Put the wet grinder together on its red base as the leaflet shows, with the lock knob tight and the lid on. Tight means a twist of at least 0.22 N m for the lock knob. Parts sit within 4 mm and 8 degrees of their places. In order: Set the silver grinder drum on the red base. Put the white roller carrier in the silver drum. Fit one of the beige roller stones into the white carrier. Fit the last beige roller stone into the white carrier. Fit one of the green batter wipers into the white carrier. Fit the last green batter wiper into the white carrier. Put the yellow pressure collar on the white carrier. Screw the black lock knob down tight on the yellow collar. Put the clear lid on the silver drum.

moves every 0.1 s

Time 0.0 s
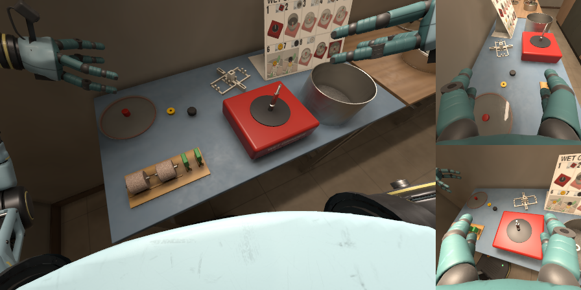C562 R555545325439557555575520563112t519434631i519566631m481566631r481434631e612579263 L424569338573552544552500414112t519566631i519434631m481434631r481566631e387590255

R500499499 L500499499
R500497499 L500497499
R500491499e500491500 L500491499e500492500
R500483498e500483500 L500483499e500483500
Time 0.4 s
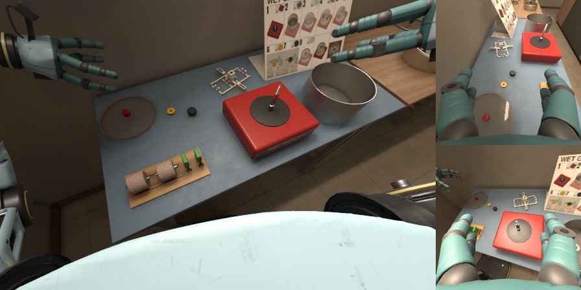C562 R555545325439557555575520563112t519434631i519566631m481566631r481434631e612580263 L424568338573552544552500414112t519566631i519434631m481434631r481566631e387590256

R500474498e501474500 L500474498e500475501
R499468498e502468501 L500468498e500471502
R499467499e502467502 L500467498e500470502
R500469499e501470501 L500469499e500471501
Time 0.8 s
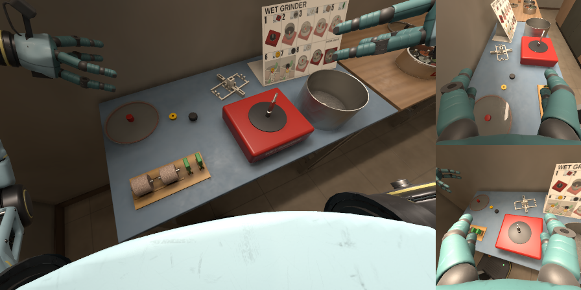C562 R555544325439557554575520563112t519434631i519566631m481566631r481434631e613579264 L424567338573552544552500414112t519566631i519434631m481434631r481566631e387590256

R500471499e500472500 L500471499e500472501
R500472499e500473500 L499472499e500472500
R500472498e500472500 L499472499e500472500
R500473498e500473500 L499473499e500473500
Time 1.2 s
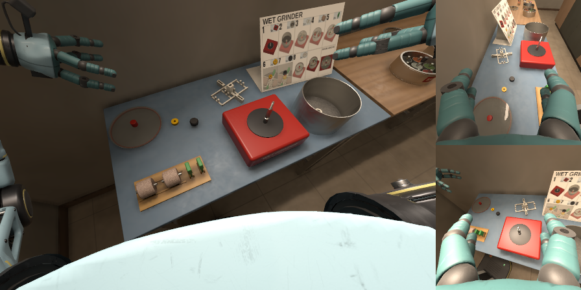C562 R555544325439557555575520563112t519434631i519566631m481566631r481434631e613579264 L424567338573552544552500414112t519566631i519434631m481434631r481566631e386590256

R500477498e499477499 L500477499e501476499
R500485499e498485498 L500485499e501482498
hold
hold
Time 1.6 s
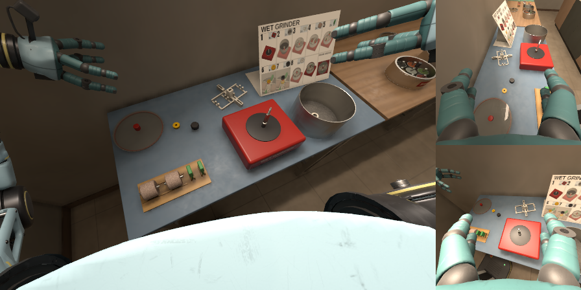C562 R555545325439557555575520563112t519434631i519566631m481566631r481434631e612579263 L424569338573552544552500414112t519566631i519434631m481434631r481566631e387590256

L500499498
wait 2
R499499498
B501498495
B505495485
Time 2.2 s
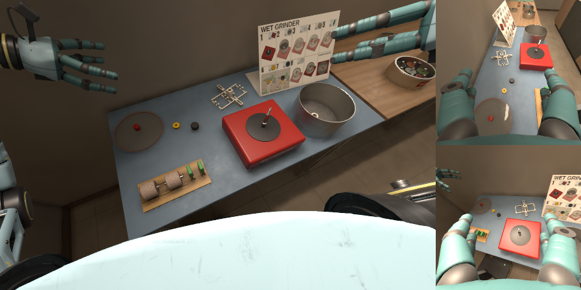C562 R555545325439557555575520563112t519434631i519566631m481566631r481434631e613579263 L424569338573552544552500414112t519566631i519434631m481434631r481566631e387590256

B509491471
B512486459
B515482448
B518479439
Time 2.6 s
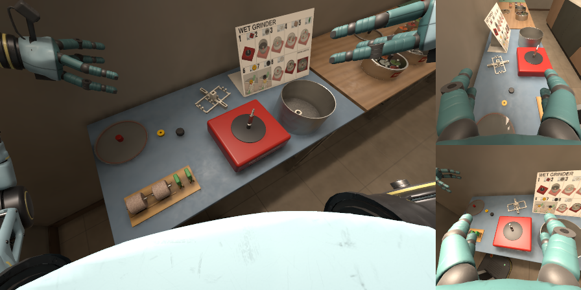C562 R555545325439557555575520563112t519434631i519566631m481566631r481434631e613579264 L424569338573552544552500414112t519566631i519434631m481434631r481566631e388590256

B519476431
B520474426
B521474423
B522474423
